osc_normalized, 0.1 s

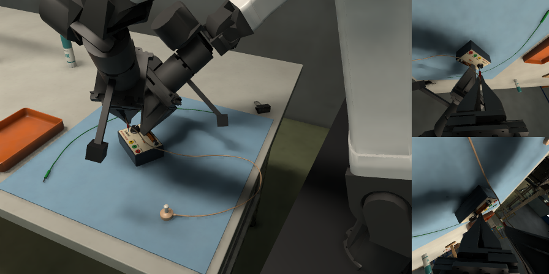R 478 206 45, 47 63 -62, -27 77 58, 0. L 477 250 99, 35 -50 -79, 86 50 7, 3. Camera 131 581 420, 39 -69 -61, -86 -51 3

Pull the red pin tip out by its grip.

[0.000, 0.000, 0.000, 0.005, 0.003, -0.004, 1.00, -0.009, -0.002, -0.002, -0.002, 0.010, -0.001, 0.99]
